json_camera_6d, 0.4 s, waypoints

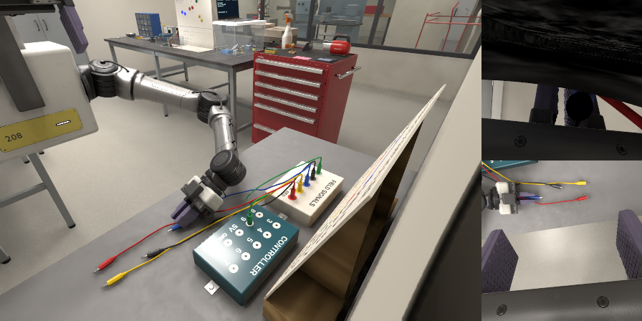R -271 -153 326, 32 91 26, -67 41 -62, 94. L -149 144 608, -68 72 -17, 62 43 -65, 10. Camera 481, 0 -83 -55
{"right": {"position": [-0.271, -0.153, 0.326], "rotation": [0.674, -0.020, -0.739, -0.667, 0.413, -0.620], "gripper": 0.094}, "left": {"position": [-0.149, 0.144, 0.608], "rotation": [0.396, 0.543, 0.740, 0.622, 0.434, -0.652], "gripper": 0.010}}

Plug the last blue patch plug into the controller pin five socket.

{"right": {"position": [-0.271, -0.153, 0.326], "rotation": [0.674, -0.020, -0.739, -0.667, 0.413, -0.620], "gripper": 0.094}, "left": {"position": [-0.136, 0.098, 0.563], "rotation": [0.591, 0.415, 0.691, 0.510, 0.471, -0.719], "gripper": 0.000}}
